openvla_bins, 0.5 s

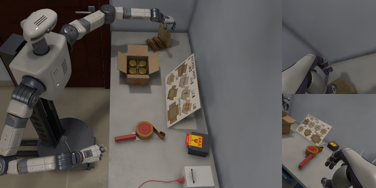R -222 294 1404, 16 24 96, 92 -38 -6, 31, tips 15 24 124, 24 70 126, 6 69 125, -10 41 66, -21 39 59. L 214 -477 2027, 12 49 86, -87 47 -15, 33, tips 15 -23 124, 24 -71 125, 6 -71 126, -10 -40 66, -21 -39 60. Base. Camera 1550, 7 -58 -81

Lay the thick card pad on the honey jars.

128 128 128 128 128 128 81 128 128 128 128 128 128 128 128 128 128 128 128 128 128 128 132 147 161 128 128 128 89 128 128 128 128 128 128 128 128 128 128 128 128 128 128 128 128 128 128
